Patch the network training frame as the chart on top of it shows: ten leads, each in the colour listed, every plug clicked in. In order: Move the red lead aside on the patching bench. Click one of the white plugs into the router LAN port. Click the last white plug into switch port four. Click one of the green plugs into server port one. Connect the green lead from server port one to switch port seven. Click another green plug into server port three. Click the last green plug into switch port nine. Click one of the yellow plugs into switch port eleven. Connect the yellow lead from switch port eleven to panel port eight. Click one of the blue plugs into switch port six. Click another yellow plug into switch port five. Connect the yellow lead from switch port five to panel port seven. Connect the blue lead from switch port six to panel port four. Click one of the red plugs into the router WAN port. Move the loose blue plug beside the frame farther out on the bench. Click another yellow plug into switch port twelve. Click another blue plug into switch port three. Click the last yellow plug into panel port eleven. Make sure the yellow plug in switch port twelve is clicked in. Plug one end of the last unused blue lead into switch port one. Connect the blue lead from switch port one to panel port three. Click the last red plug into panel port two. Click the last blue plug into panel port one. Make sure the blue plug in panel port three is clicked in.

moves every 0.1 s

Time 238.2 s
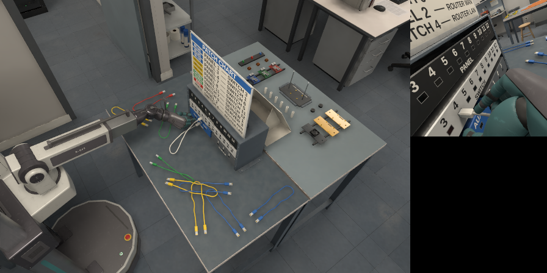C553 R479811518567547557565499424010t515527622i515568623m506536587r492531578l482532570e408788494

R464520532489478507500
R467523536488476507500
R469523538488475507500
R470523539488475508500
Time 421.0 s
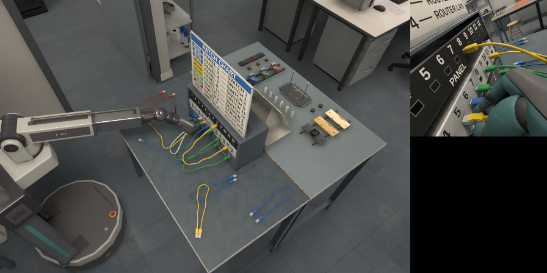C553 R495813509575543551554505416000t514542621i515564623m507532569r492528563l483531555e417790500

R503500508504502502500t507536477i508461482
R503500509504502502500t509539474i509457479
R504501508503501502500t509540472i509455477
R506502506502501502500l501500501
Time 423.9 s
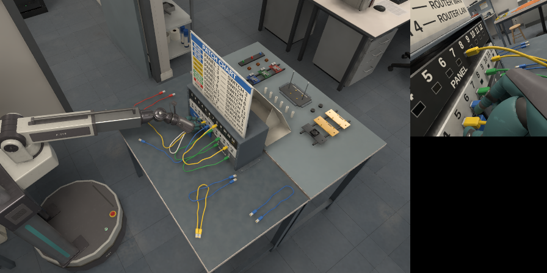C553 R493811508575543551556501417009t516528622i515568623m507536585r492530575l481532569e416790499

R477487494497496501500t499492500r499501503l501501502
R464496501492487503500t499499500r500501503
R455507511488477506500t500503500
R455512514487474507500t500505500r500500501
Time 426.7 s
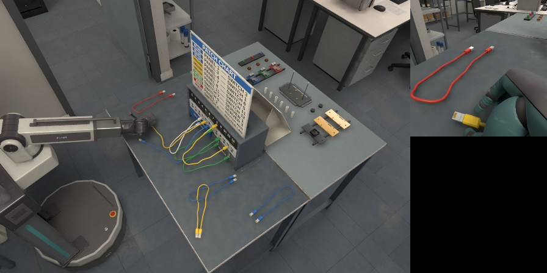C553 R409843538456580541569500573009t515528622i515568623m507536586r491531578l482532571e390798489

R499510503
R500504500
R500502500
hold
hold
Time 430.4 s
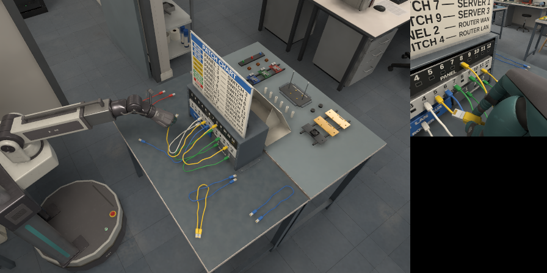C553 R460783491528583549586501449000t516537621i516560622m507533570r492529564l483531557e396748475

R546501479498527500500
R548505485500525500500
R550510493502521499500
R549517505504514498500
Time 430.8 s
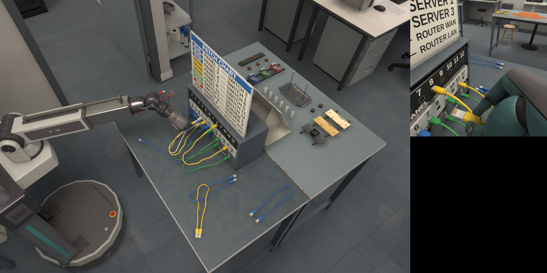C553 R484786484544582537561503420000t517537621i516560622m507533570r492529564l483531557e415749481

R545522515505508497500
R538523519504505498500
R530521517502502499500
R517513511501501499500
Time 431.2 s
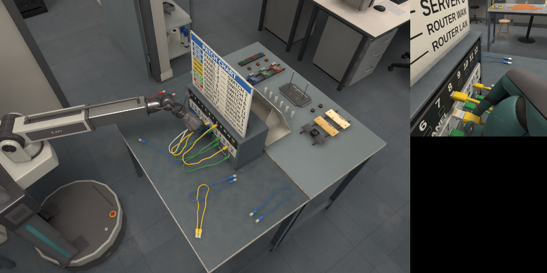C553 R499794490548579538556506417000t517537621i516560622m507533570r492529564l483531557e431757488

hold
Rt503526487i505474490
Rt501518492i503483494l501500500
Rt501513495i502488497
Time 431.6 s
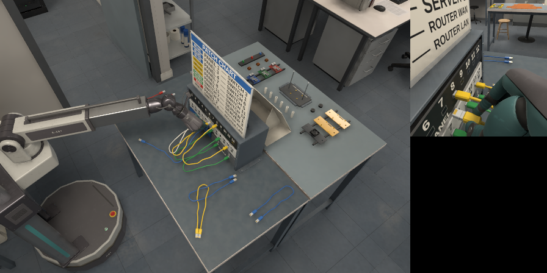C553 R499795491549578538555506417000t517537621i516561622m507533570r492529564l483531556e432758489

hold
R501500502500499500500
R504500503501498501500l500500501
R506500504502497502500
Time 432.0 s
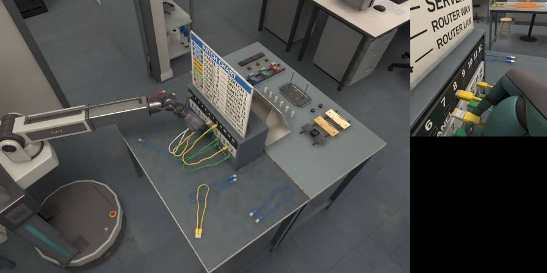C553 R500795492547578540557507418000t517536621i516560622m507533570r492529564l483531556e433758489

R507499504503497502500
R506499504503497502500
R504499503
R502500502
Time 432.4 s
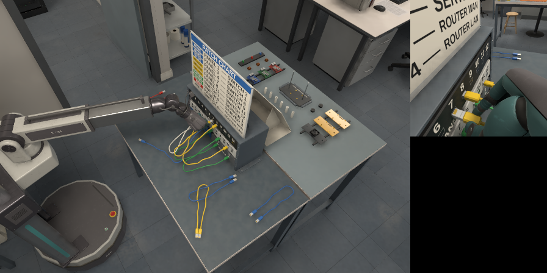C553 R502795493544578544559511420000t517536621i516560622m507533570r492529564l483531557e436757488

R501501502
hold
R501502500
R502502499
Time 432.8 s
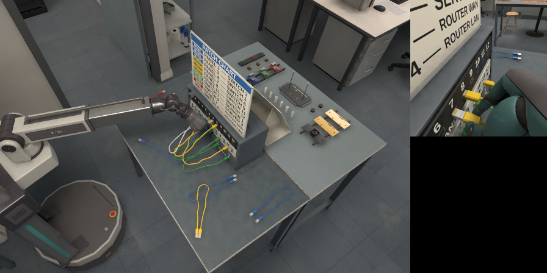C553 R502795493544578544559511420000t516536621i516560622m507533570r492529564l483531557e437757488

R502499500
R501497501
R500496503
R499497504
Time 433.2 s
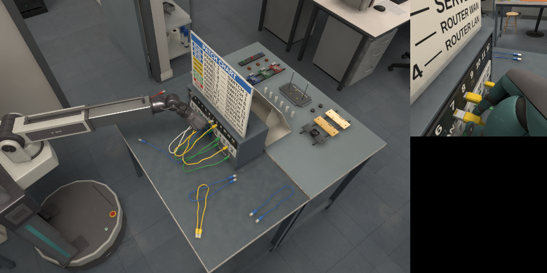C553 R503794493544578544559511420000t517537621i516560622m507533570r492529564l483531557e437757488

R500501503t501515494
R501504502t501518492i503484495
R502503501t501521490i503480493
R502502501t502522490i504478493
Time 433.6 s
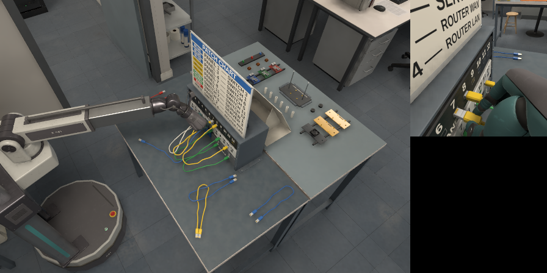C553 R503795493544578544559511420000t516538621i516561622m507533570r492529564l483531557e437757488

R502500501t502520491i504479493
R502498502t502522490i502475491
R501498504t502524488i498472489
Rt503527485i500469486
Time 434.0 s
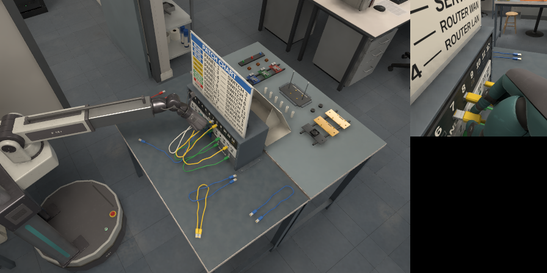C553 R503795493544578544559511420000t516538621i519561622m507533570r492529564l483531557e438757488

Rt504527485
Rt505528485i504470487
Ri504470488
hold
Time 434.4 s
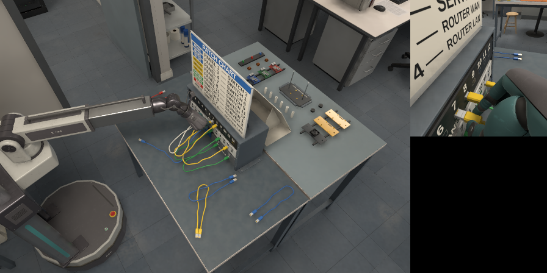C553 R503795494544578544559511420000t516538621i516561622m507533570r492529564l483531557e438757488

R500500502499501499500t504523488i504474490
R500499503496503494500t505525487i505473490
R500499504496504488500t505529483i505468486
R499501504505503482500t506533480i507464483
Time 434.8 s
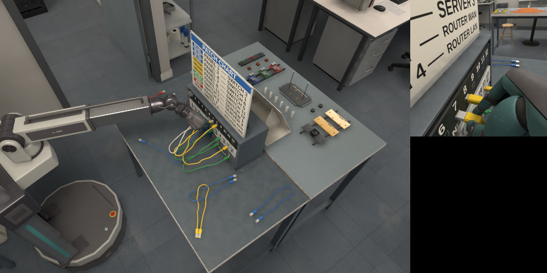C553 R503794494555573540557502418000t516539621i516561622m507533570r492529564l483531557e434760491

R499502502513502477500t507536476i508460479
R500503500516502476500t507537475i509458477
R501503502515501479500t507536477i508460479
R502501504510501489500t508537474i509457476
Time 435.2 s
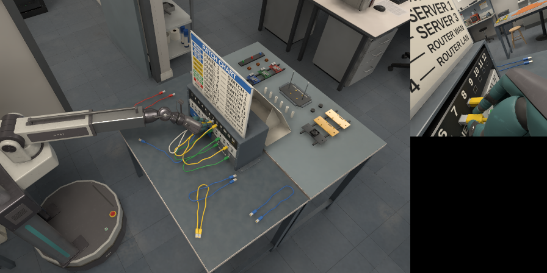C553 R504795494574543551555503417000t515540620i516561622m507533570r492529564l483531557e425774487

R504500505505501497500t507538475i510456475
R504498506503501500500
R503498507503501502500
R503499509503502502500
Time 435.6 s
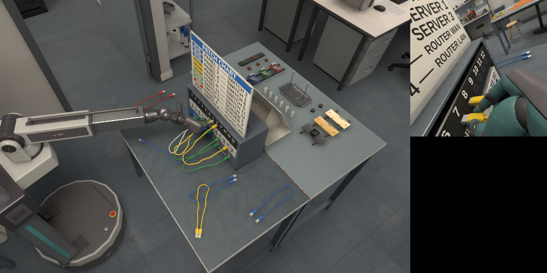C553 R504795495575542551553508416000t513542619i515564622m507533570r492529564l483531557e426775488

R503499509503502502500
R505500508503501501500
R507501506502500501500
R508500505502500501500
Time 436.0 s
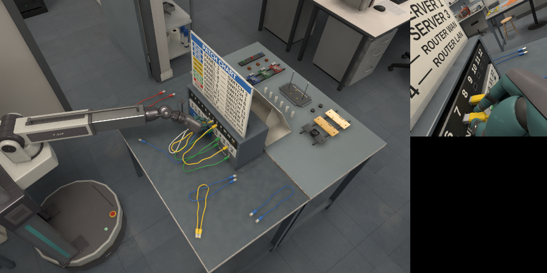C553 R504795496575542551551512415000t512544619i515565623m507533570r492529564l483531557e427774489

R509499505
R508499507
R506499510
R506500512
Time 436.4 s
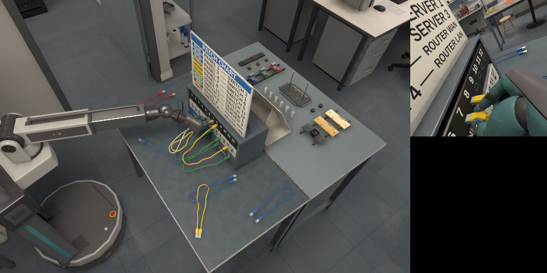C553 R505794496575542551550513415000t511545618i515566623m507533570r492529564l483531557e427773490

R506502511
R504501506
R505501504
hold
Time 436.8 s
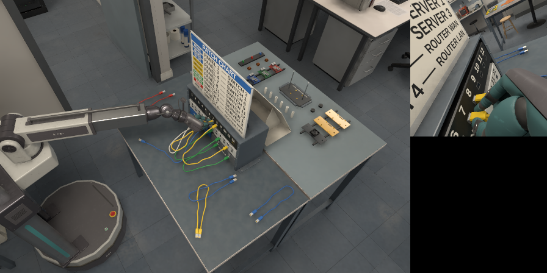C553 R506794497575542551550513415000t511545618i515566623m507533570r492529564l483531557e428773491

hold
hold
R503501502495496496500
R502501498491494493500
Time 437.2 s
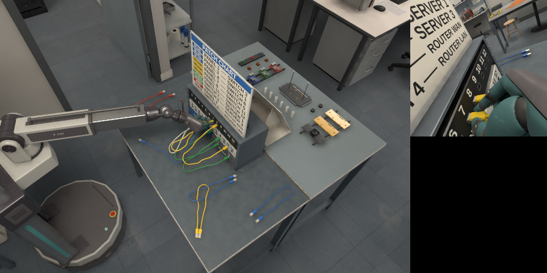C553 R505794497575541551553507416000t512545618i515566623m507533570r492529564l483531557e427774490

R501501497494495495500
R499501497
R499500498499500500500
hold
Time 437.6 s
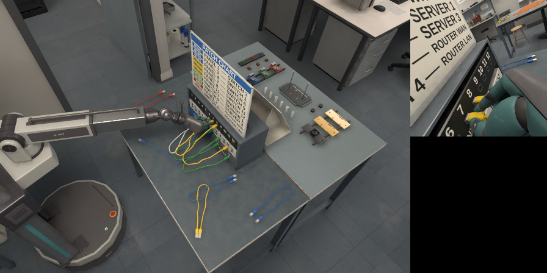C553 R505795496575541552556502417000t514544619i515565623m507533570r492529564l483531557e426776488

hold
hold
hold
hold
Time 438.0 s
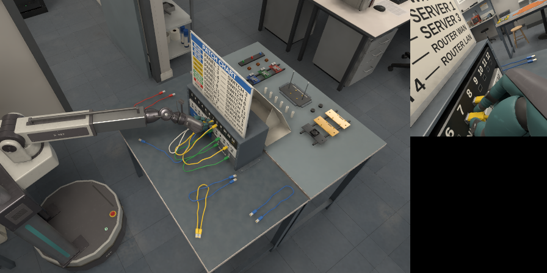C553 R505795496575541551556502417000t514544619i515565623m507533570r492529564l483531557e426776488

hold
R499499498t508533478i510454476
R498499498t505523487i507462484m500500503r499500502l500500502
R498498497t503502498i503483496m500501510r499501506l500500508
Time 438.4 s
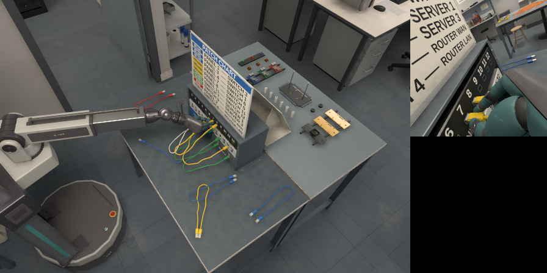C553 R505795496575542551556502417000t514542620i516564623m507533571r492529565l483531558e426776488

Rt501487502i500501500m500501513r499502512l500501512
R496497497t501486502i499504501m500503512l500501511
R494495497t501487502i499506501m499503508r500502507
R488490494500499500500t500494501
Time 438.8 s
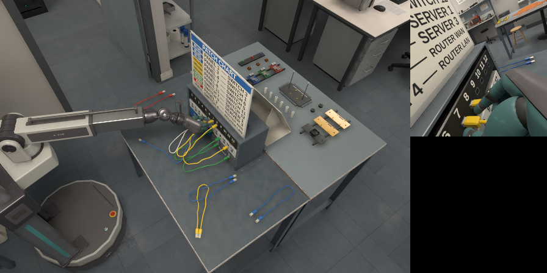C553 R503793494575541552556502417010t515527622i515568623m506536586r491531578l482531569e425775487

R480488490498496501500t500499500i500501500l500501502
R470498492494487504500
R463511496491479507500
R462517499490475506500
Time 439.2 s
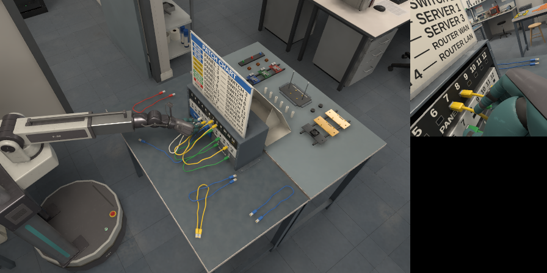C553 R489794491560551562572499431010t515527622i515568623m506536587r492532579l482532570e414771477

R463520499490473504500
R463522499491471502500
R460524500491468500500
R458525501492466498500
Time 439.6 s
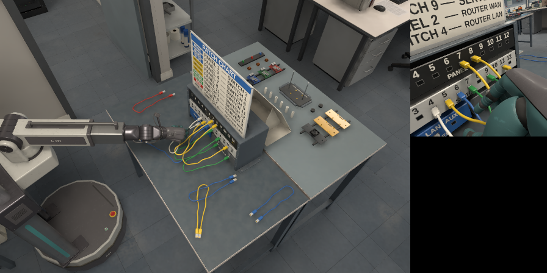C553 R473803491534561572592494462010t515527622i515568623m506536587r492532579l482532570e405776463

R459525501493464498500
R460524500493463498500
R460525499493464499500
R459525499493464501500
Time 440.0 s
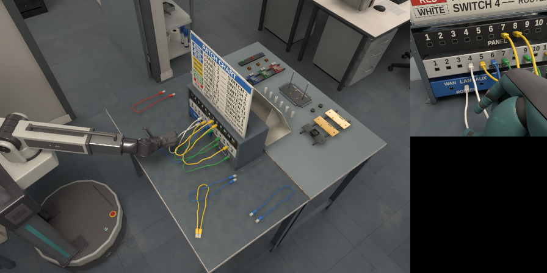C553 R451816491493570571597489521010t515527622i515568623m506536587r492532579l482532570e403783450

R460525500493464502500
R461524500492464502500
R460524502492464501500
R461524503493465500500
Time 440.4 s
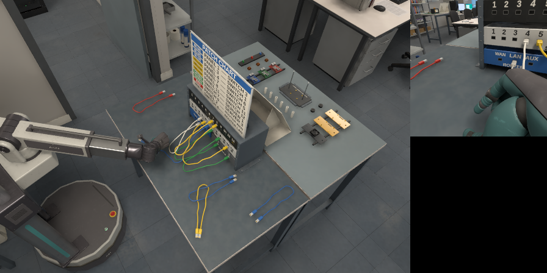C553 R432827490461577550573494568010t515527622i515568623m506536587r492532579l482532570e408788447

R465522502493468501500
R471518501494475501500
R484510501497486501500
hold
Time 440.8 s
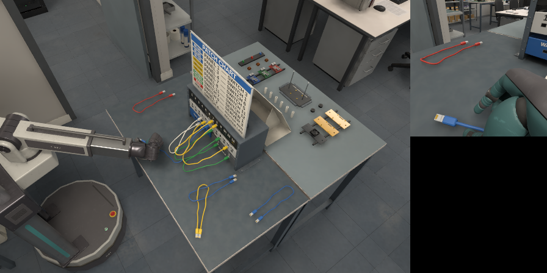C553 R422833490449580532551499586010t515527622i515568623m506536587r492532579l482532570e411791451

R501501500499498501500
hold
hold
R493506508
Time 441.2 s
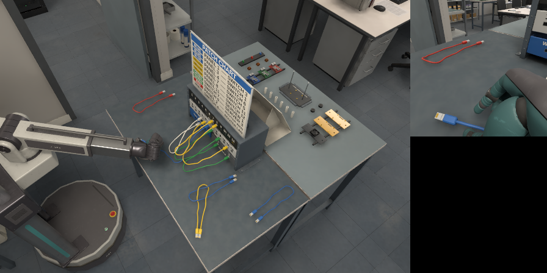C553 R422833490448580530550500587010t515527622i515568623m506536587r492532579l482532570e412791451

R485511515500499500500
R483513517500498500500
R484514516
R487517513499499500500
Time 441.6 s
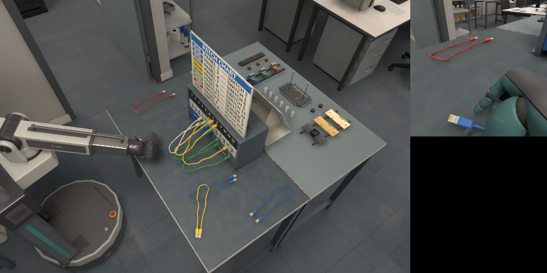C553 R414839497447580529548500588010t515527622i515568623m506536587r492532579l482532570e406796457

R491519509
R496514505
R499508502
hold
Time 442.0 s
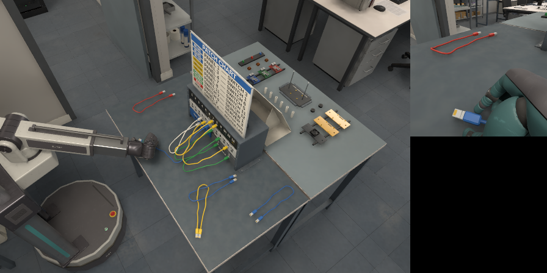C553 R412844498447580529548500588009t516527622i515568623m506536587r492532579l482532570e404800459

R500502501t499500500
hold
Rt498500500
Rt498501500
Rt499504501i500497500
hold
Rt499505500i500497500
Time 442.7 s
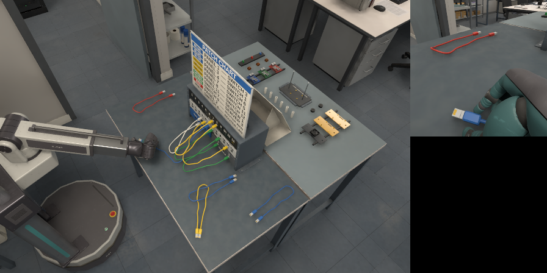C553 R412844498447580528548501588008t516528623i515566623m506536587r492532579l482532570e404800459

Rt498506499i500496499
R500502502501500500500t499507499i501495499
Ri500498500
Ri500502500
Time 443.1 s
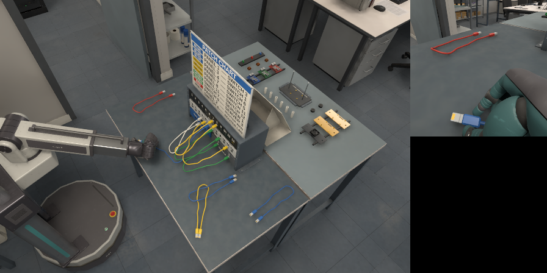C553 R412844498447580529548500588003t517531623i516562622m506536587r492532579l482532570e404801459

Rt498507499
Ri500498500
Rt498507499i501496499
Rt498507499i501495499
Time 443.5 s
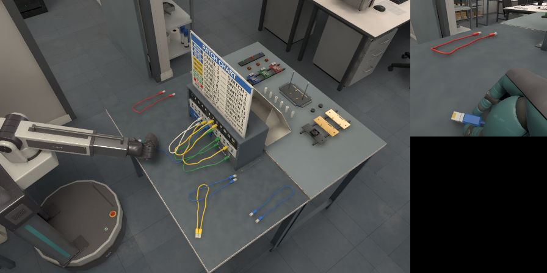C553 R412844498447580529548500588001t517533623i516561622m506536587r492532579l482532570e404801459

Rt498503499i500501500
Rt499514494i501490497m501499498r500499497l500500499
Rt500525488i503478493m501498496r500499496l501499497
Rt502531484i505470488m500498496r500499496l502499496
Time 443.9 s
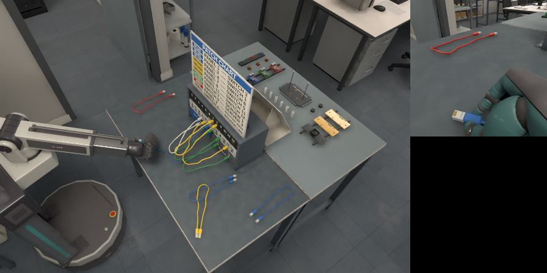C553 R412844498447580529548500588000t518536621i516560622m507535585r492531577l482532569e404801459

R500501501m500498496r500499496l502499496
R500502501t500521491i504477492m500498496r500499496l502499496
Rt500516494i503481494m500499496r500499496l501499496
R500497501t500519492i503478492m500499496r500499496l501499496
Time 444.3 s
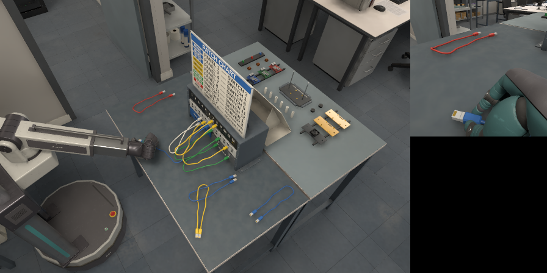C553 R412844498447580529548500588000t518537622i517560622m506533579r492530572l484530563e404801459

R500491501t500522490i504475491m500499496r500499496l501500497
R500482501t500522490i502478492m500499496r500499496l500500497
R500477500t500513495i501487496m501499496r500499496
R500479500t500514495m501499496r500499496l500500498
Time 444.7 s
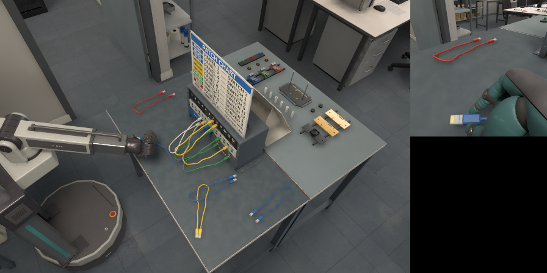C553 R412838498447580529548500588000t515536622i522559622m507532575r492529568l484530559e403795459

R501485501t503513495m500500497r500500496l500501498
R501492501m500500498r500500496
Rm500501498
Rm500501498r500500497
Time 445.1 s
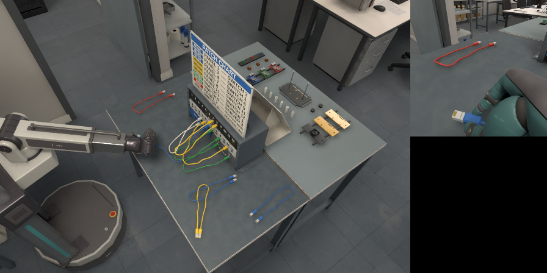C553 R412833498447580529548500588000t517536622i516560622m507532571r492529565l483531557e403791458

hold
R501498501500501500500
R506488503499508499500
R511477506498516498500
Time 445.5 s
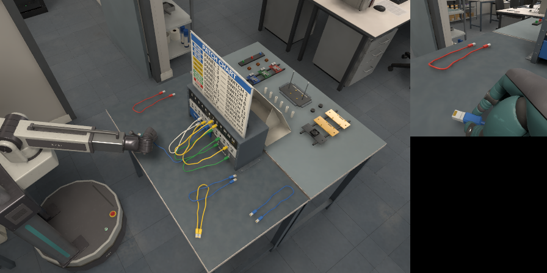C553 R413831499449580531552500585000t517536622i516560622m507532570r492529564l483531556e402789458

R514469507497521498500t501515494i502485495
R517465508497525497500t502518493i503482494
R520464507497527497500t502521491i504479493
R521465506498527498500t502524489i504476491
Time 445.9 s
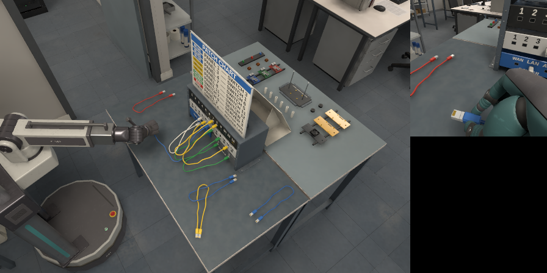C553 R421816502465583543579501562000t518537622i518560622m507533570r492529564l483531556e394775461

R523468504498527498500t502526488i503472489
R524471502498527498500t504528486i501469486
R524472502498527499500
R525473502498527500500t505529485i505471487
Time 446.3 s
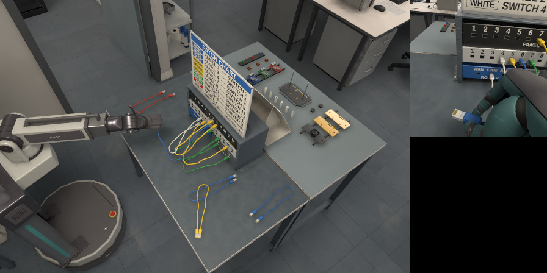C553 R433801503488585551598501521000t518536622i516559622m507533570r492529564l483531556e388763466

R525473502498528499500
R525473502498528499500
R525477502498527499500
R527482502499527499500
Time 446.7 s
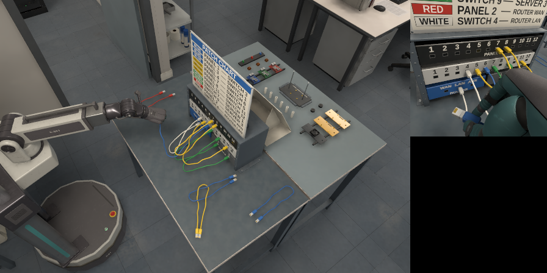C553 R445791503509586550598501480000t519536622i516559622m507533570r492529564l483531556e388754475

R528487501500528498500
R528491500501528498500
R528493500501527498500
R529494500501527498500
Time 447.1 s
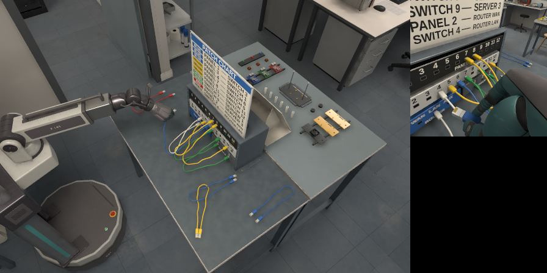C553 R457786503530585544582500443000t520536622i516559622m507533570r492529564l483531556e393750487

R532496503502528498500
R536501507503527499500
R541509513505522499500t501529485
R544517518506516499500
